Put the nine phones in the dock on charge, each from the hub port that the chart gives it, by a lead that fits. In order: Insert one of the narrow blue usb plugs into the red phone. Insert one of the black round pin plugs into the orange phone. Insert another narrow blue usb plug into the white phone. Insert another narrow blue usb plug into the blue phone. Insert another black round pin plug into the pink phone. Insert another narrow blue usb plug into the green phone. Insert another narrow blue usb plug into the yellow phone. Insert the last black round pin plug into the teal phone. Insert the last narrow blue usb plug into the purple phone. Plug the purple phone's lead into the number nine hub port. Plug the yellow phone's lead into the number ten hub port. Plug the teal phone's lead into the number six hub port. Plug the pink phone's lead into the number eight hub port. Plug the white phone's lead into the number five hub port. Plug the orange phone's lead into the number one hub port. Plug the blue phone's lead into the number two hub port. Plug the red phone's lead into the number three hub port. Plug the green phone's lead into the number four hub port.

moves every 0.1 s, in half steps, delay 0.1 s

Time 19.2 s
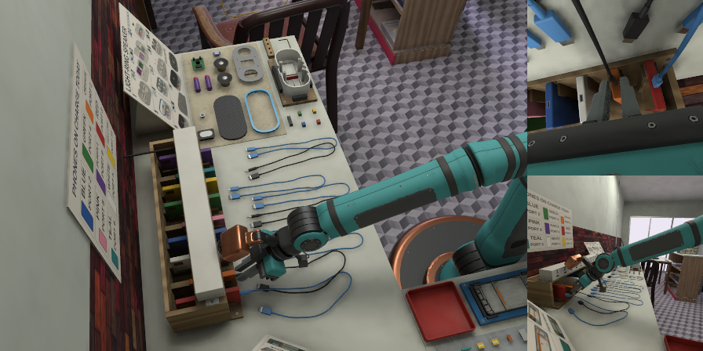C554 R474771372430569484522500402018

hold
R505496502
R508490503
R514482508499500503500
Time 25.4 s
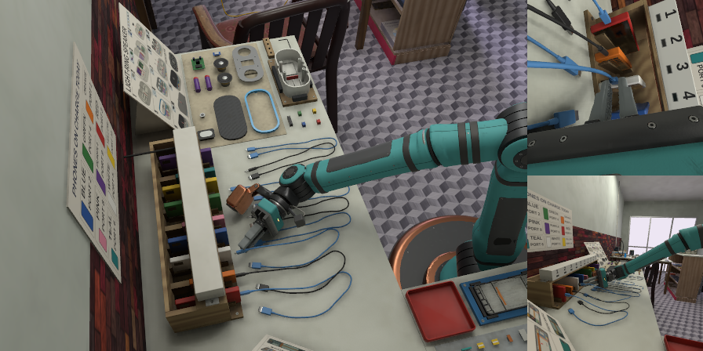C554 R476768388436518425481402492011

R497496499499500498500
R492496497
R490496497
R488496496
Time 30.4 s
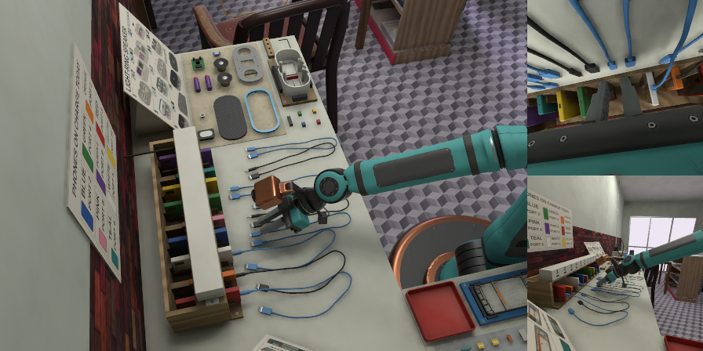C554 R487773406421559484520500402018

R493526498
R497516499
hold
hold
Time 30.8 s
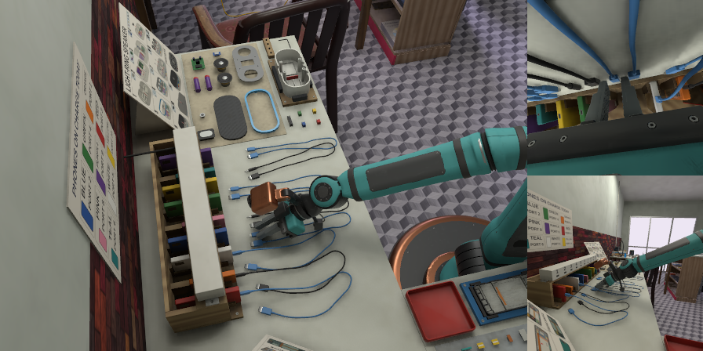C554 R485778406421559485519500402018

R502500499
hold
R502498499501500502482
hold
hold
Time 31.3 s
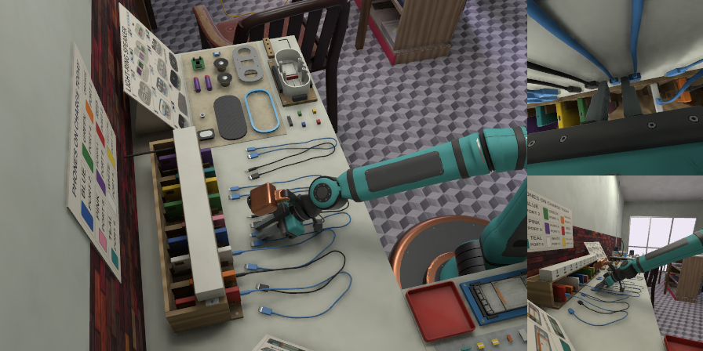C554 R485779406421559485519500402018

hold
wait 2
R502492499497500499500
R502486499495500498500
R497476499483500496500
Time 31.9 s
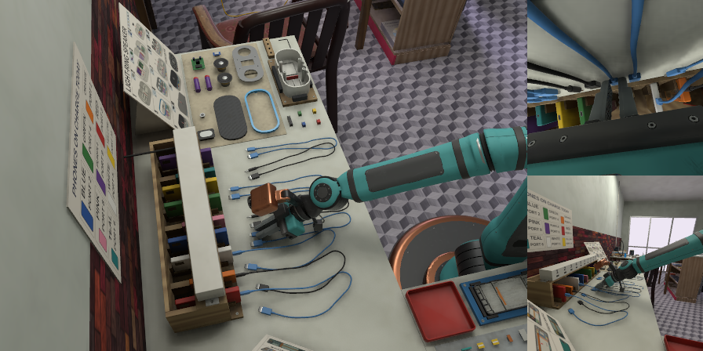C554 R485779406421559485519500402011

R495468498470500494500
R488462496450498491500
R485460495434496489500
R482460492421496485500
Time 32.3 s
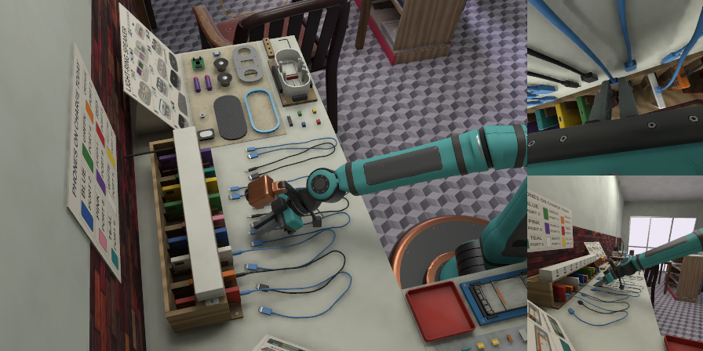C554 R484775406423559476519485403011

R480460493416496483500
R479466491415498479500
R480472493416502477500
R482484492416504472500
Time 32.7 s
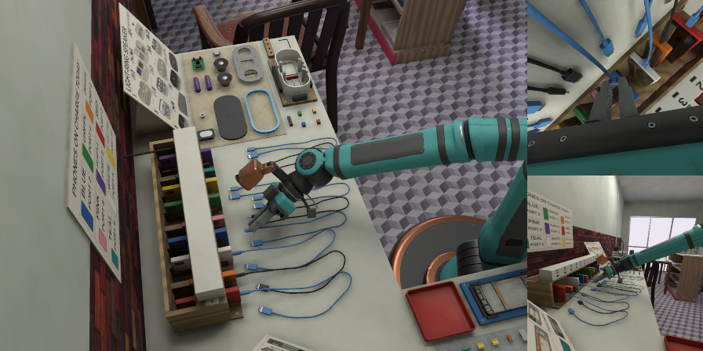C554 R480769404429549450516442420011

R484492491419506467500
R484498491420508464500
R484500491425508462500
R482502492434508468500
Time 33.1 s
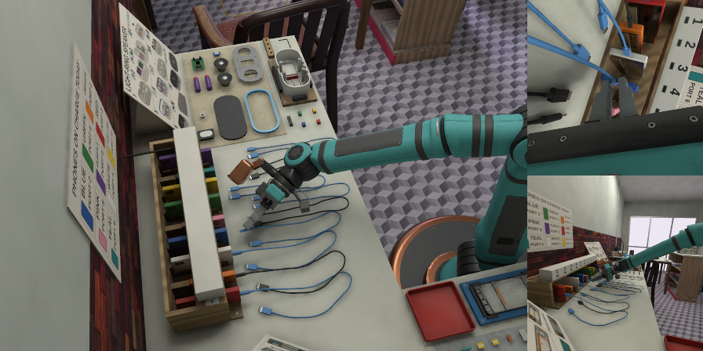C554 R477767403434534432500410455011

R483502494447506473500
R485500495466504483500
R490498495481502490500
hold
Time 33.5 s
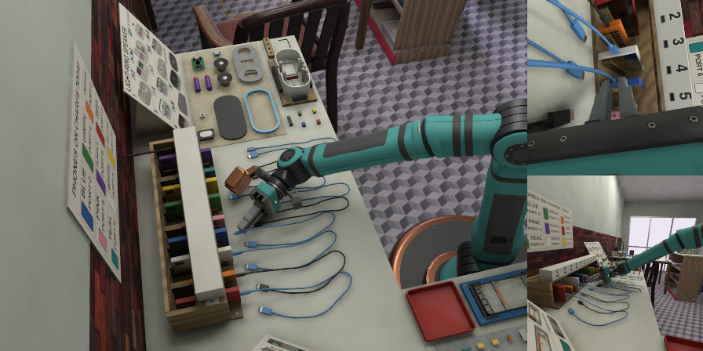C554 R474768402436521426483402487011

hold
hold
hold
hold
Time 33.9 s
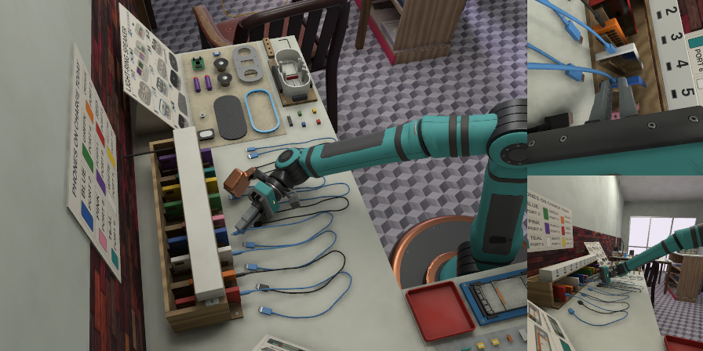C554 R473768402436520425481402490011

R499498498
R497498497
R492496495
R488496496
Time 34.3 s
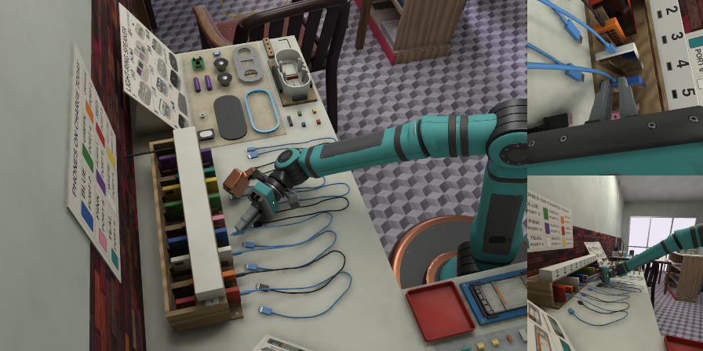C554 R472768402436520425481402490011

R487496494
R487496494499498503500
R488496496
R488494496498500505500
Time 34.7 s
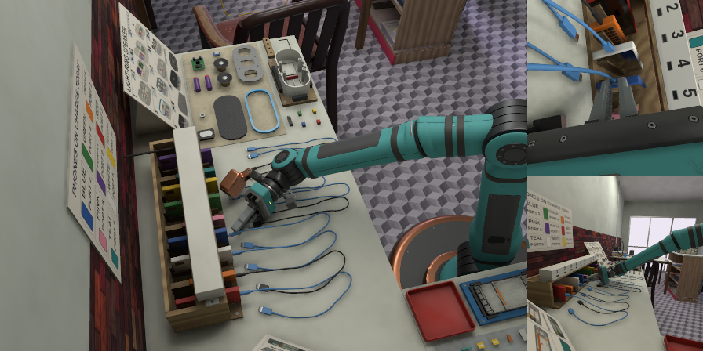C554 R471768401437520425481402490011

R485492495495502508500
R485488495492504512500
R483488496492504514500
R484488493492504512500
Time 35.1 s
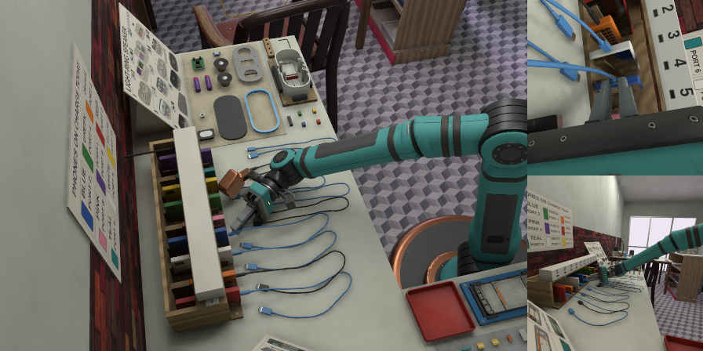C554 R470767401437515424485401493011

hold
hold
R490496495
R490498495501504502500
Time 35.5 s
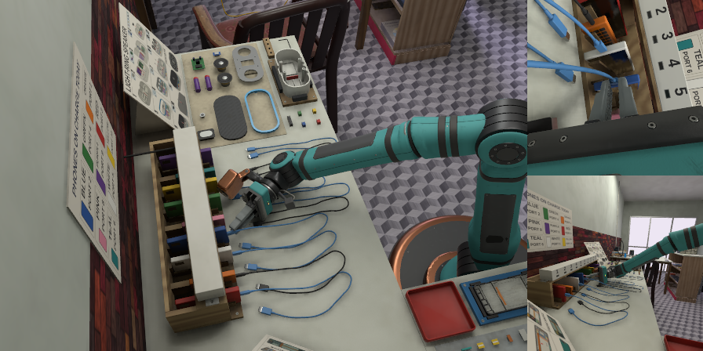C554 R469766401437510423489401496011

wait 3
R497498497500502500500
R501498497500500500530
R502498499
hold
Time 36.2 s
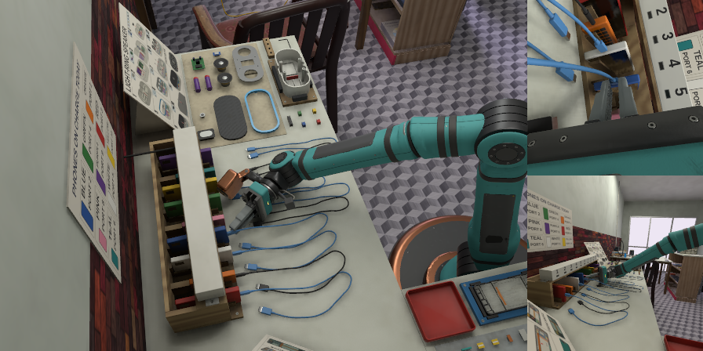C554 R469766401437510423489401495021

hold
hold
R504496505
R506494510
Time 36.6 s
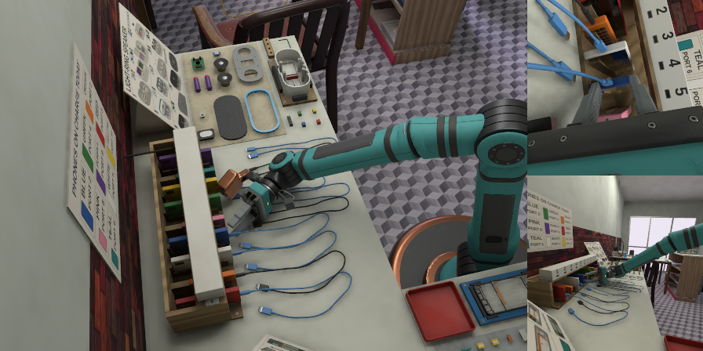C554 R469766401437510423489401496041

R510492522510500505500
R517490532524500508500
R525486537545496517500
R531484537564492522500
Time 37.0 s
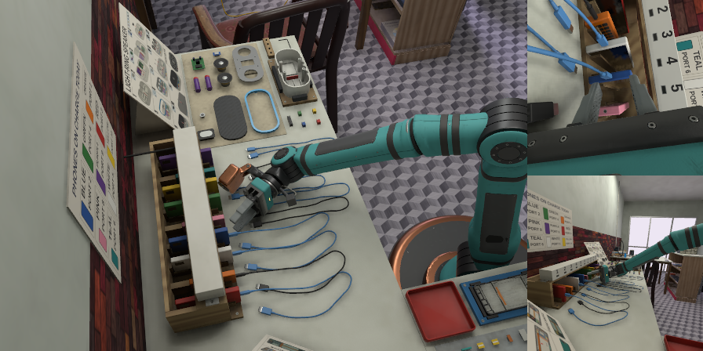C554 R470766405436515424492401488041

R537484535581490527500
R540486536591488529500
R541492535595488530500
R541500535598488527500
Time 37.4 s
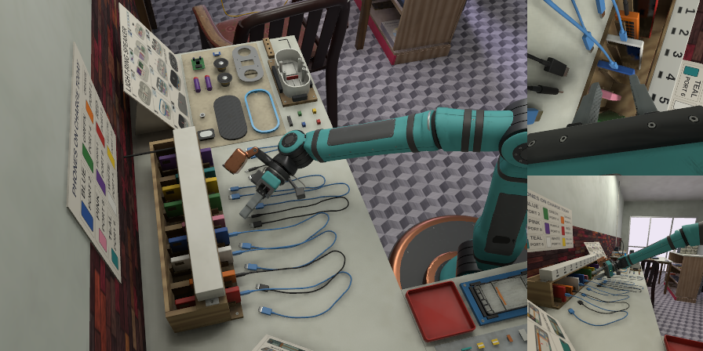C554 R476764411437537432509416446041

R541510535598490522500
R540518536597492518474
R539522534594496515500
R536522531587496514500
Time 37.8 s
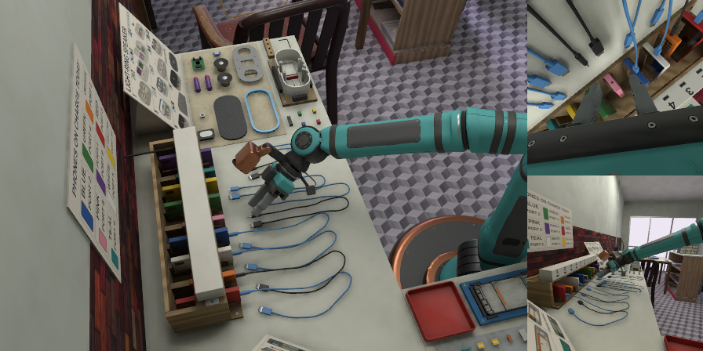C554 R482766417433560456522459411031

R531518525569498512500
R522512517550498509500
hold
R508502503513500501500
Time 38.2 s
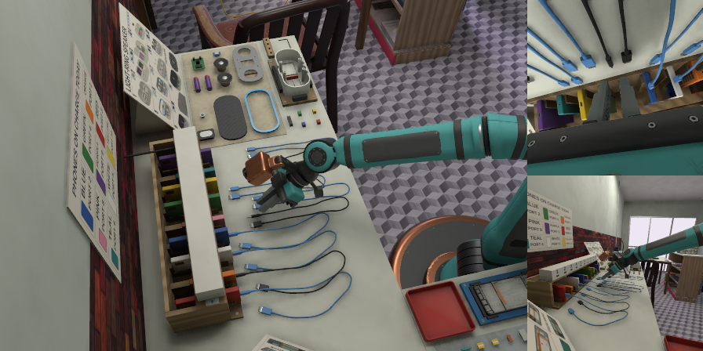C554 R487769421429568479525496403015

hold
hold
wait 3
R497504499
R492512497501502502500
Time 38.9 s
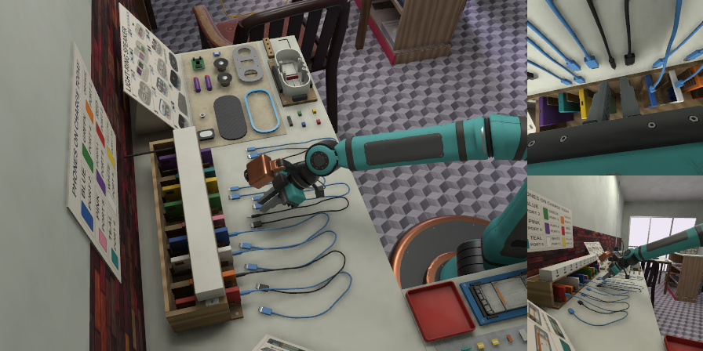C554 R487770421429568482525500403015

R485524495
R480532493
R483536494500502500500
R487534494500502500500
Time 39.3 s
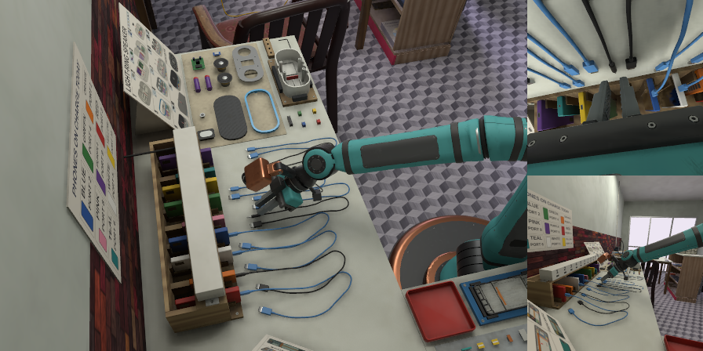C554 R485773421429568483524500403015

R494526496
R499516498
R502508499
hold
